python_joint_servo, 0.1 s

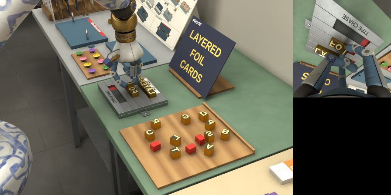R joints 20 44 25 89 -23 51 -54, 584 -35 40, 2 -2 -100, 40 92 -1, 29, tips 0 28 103, 17 10 146, -17 9 147. Torso joints 540. Base. Camera -186 -798 689, 62 56 -54, 65 -76 -4
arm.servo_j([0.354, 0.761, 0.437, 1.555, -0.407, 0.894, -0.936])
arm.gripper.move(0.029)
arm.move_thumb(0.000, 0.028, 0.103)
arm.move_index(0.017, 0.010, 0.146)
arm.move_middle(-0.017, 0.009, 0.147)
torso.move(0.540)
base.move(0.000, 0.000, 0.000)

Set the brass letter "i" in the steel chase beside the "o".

arm.servo_j([0.349, 0.770, 0.427, 1.562, -0.416, 0.877, -0.927])
arm.gripper.move(0.014)
arm.move_thumb(0.000, 0.028, 0.102)
arm.move_index(0.011, 0.010, 0.143)
arm.move_middle(-0.010, 0.008, 0.144)
